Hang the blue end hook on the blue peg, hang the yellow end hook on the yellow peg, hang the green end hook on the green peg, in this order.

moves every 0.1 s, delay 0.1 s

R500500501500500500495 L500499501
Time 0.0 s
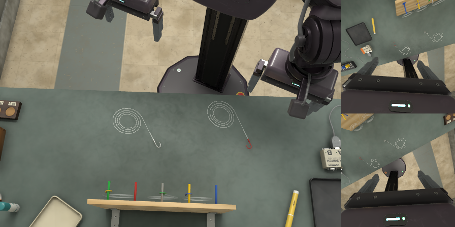C570 R479649355500600500410500543110e436581417 L555649311500600500410500543110e621575350

R503504495498499500500e504497497 L507498500
R508510485496497501487e508494493 L518497497
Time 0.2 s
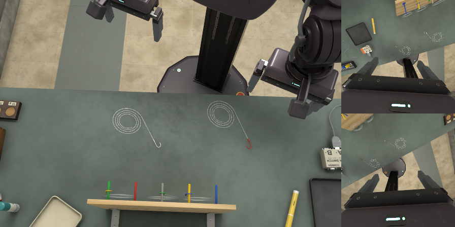C570 R479650354500600499409501542110e436580417 L556648311500600500410500543110e622575350

R514517474493496502500e502506475 L528496494e512501512
R519523464491494502491e492526454 L535495493e511498519
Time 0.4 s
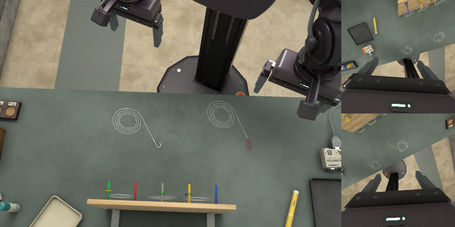C570 R482653349499600494408501539097e437581412 L562648310500600500410500543110e625576353

R520526459489493502500e493533448 L537494492e509496523
R519527458489493502492e501527455 L536494491e506495523
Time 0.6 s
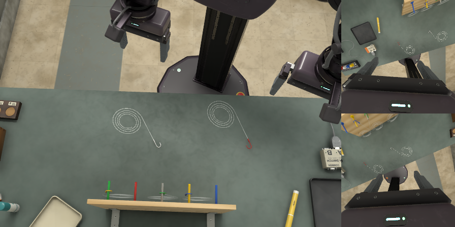C570 R486659339498599487406502534089e435588401 L570647308500600500410499543110e628575358

R519526459489494502500 L532494493e504497517
R520526460488494503491e517506472 L528494496
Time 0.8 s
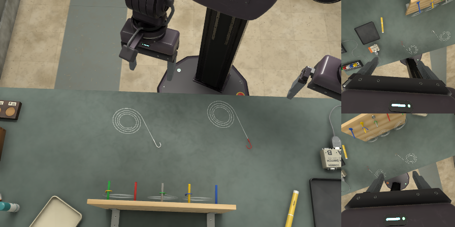C570 R490665330497598479405503530081e437591393 L577646305499600500410499543110e630575362

R520525460488493503500e520502475 L519496498
R520525459488493502492e519506474 L508498500
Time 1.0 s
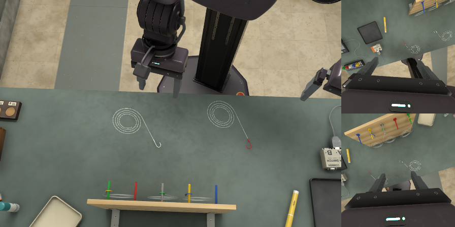C570 R495671321496596471403503525072e442592387 L582645305499600500410499543110e631575364

R519526458488493502500 L501499501
R518527458489493502491
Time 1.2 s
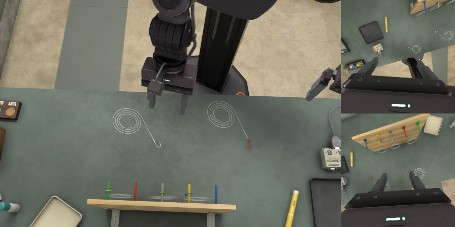C570 R500677311496593463402503519064e446594381 L583645305500600500410500543110e631575364

R518526459489493502500
R519525459488493503491
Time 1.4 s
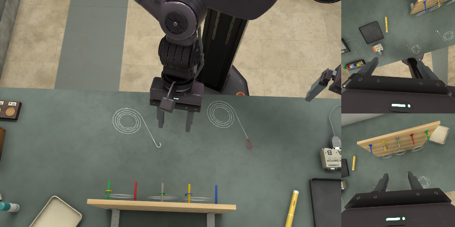C570 R504683302497590456401503514055e450598375 L582645304500600500410500543110e630575364

R518524462488493503500
R515522467488493502500e508529481
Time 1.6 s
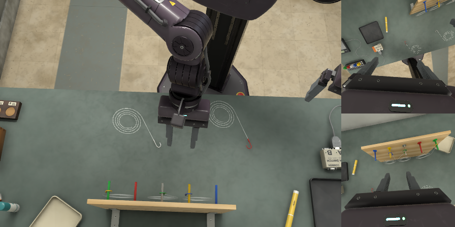C570 R508689293497585448400502509046e455602370 L582645304500600500410500543110e631575364

R510522469491494502500e505533483
R507525469495497501497e513528483
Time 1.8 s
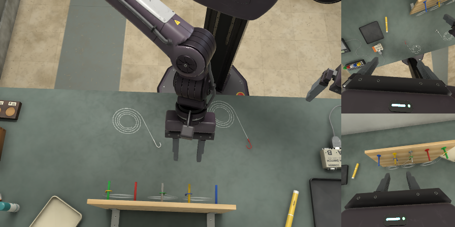C570 R510692288498582443400501505046e455606368 L583645305500600500410500543110e631575364

R504525471
R502521476
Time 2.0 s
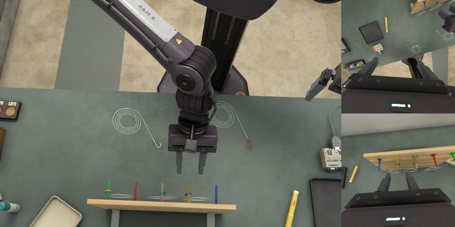C570 R512698280498581441400501504043e458612365 L582645305500600500410500543110e630575364

R500513485
R498504495
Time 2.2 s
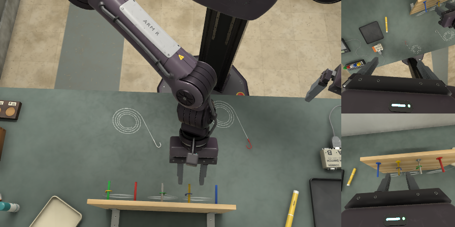C570 R512703275498581441400500504043e461617361 L582645304500600500410500543110e631575364

R498500501
hold
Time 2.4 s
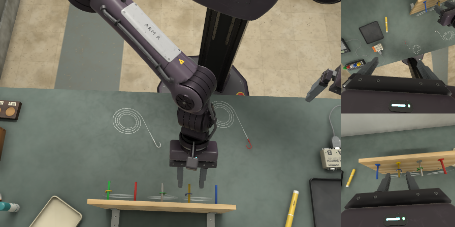C570 R512703275498581441400500503043e461617361 L582645305500600500410500543110e631575364

hold
hold
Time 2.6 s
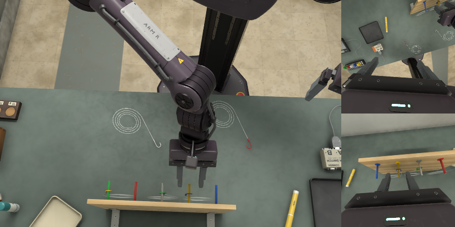C570 R512703275498581441400500503043e461617361 L582645305500600500410500543110e631575364

R500499501
hold
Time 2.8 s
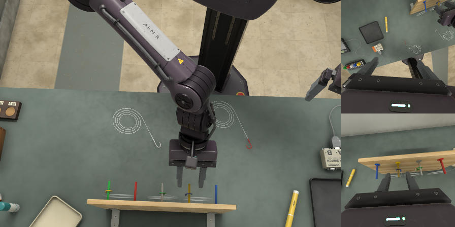C570 R512703275498581441400500503043e461617361 L582645305500600500410500543110e631575364

hold
R499498503 L499498503
hold
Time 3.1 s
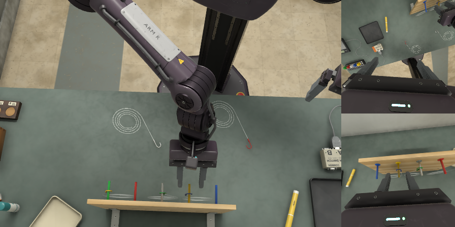C570 R512703275498581441400500503043e461617361 L582645305500600500410500543110e631575364

L499499502
R499501500500500500496
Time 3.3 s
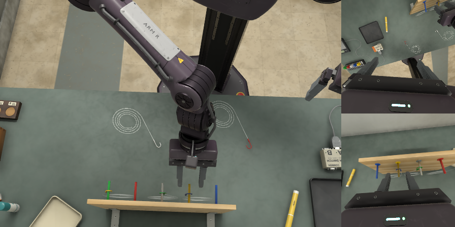C570 R512703275498581441400500503043e461617362 L582644305500600500410500543110e631575364

R499508495
R499514490500501501494
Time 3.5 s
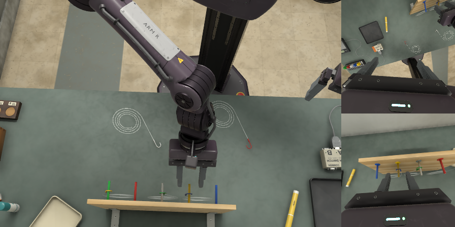C570 R512704274498581441400500503043e462618361 L582644305500600500410500543110e630575364

R498514490
R498512492500501501500
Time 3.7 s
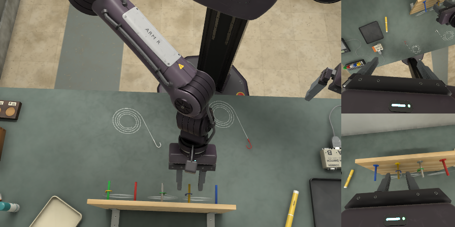C570 R512707272497581441400500504042e464621360 L582644305500600500410500543110e630575364

R498508495
R499504498
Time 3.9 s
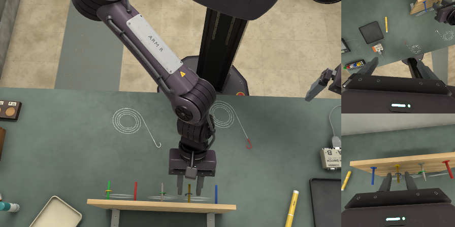C570 R511710270496581442400499505037e465623359 L582645305500600500410500543110e631575364

Re505501498
R500499501
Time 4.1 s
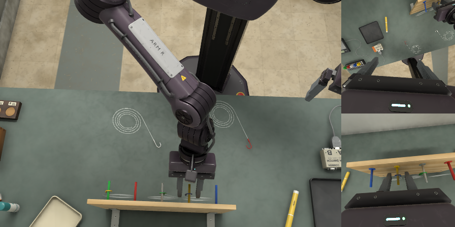C570 R511711269496581442400499505037e466623359 L582645305500600500410500543110e631575364

hold
R499499501500500500464
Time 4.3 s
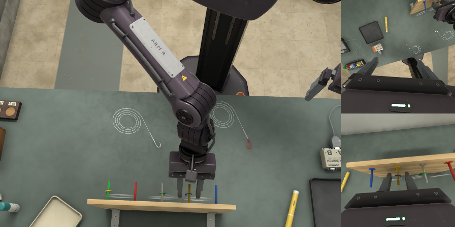C570 R511711269496581441400499505037e466623359 L582644305500600500410500543110e630575364

hold
hold
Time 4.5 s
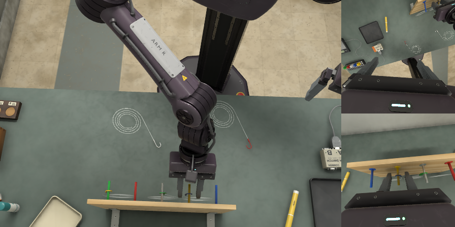C570 R511711269496581441400499505037e466623359 L582644305500600500410500543110e630575364

hold
hold
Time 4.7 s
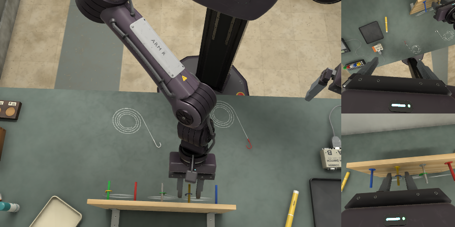C570 R511711269496581441400499505031e466623359 L582644305500600500410500543110e630575364

hold
hold
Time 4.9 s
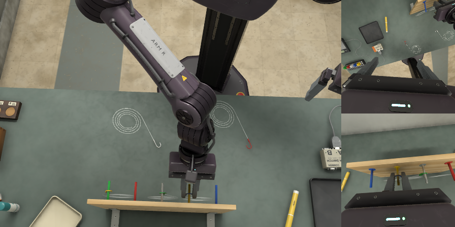C570 R511711269496581441400499505017e466623359 L582644305500600500410500543110e630575364

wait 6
R499499503
hold
